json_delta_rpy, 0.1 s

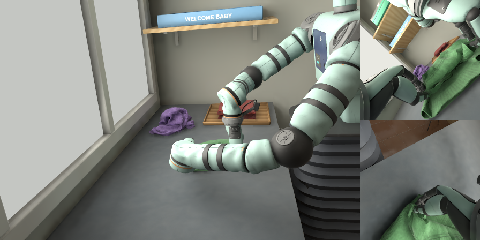R 363 96 822, 2 -57 -82, -3 82 -57, 0, tips 13 41 104, 17 52 105, 4 50 105. L 517 134 824, 10 -57 -82, -14 81 -57, 0, tips 12 -27 104, 17 -39 104, 6 -40 105. Base. Camera 324 1092 1290, 21 -92 -32, -98 -19 -9

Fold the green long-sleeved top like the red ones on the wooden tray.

{"right": {"position": {"x": 0.5, "y": -0.9, "z": 0.0}}, "left": {"position": {"x": 0.4, "y": -2.0, "z": 0.1}}}
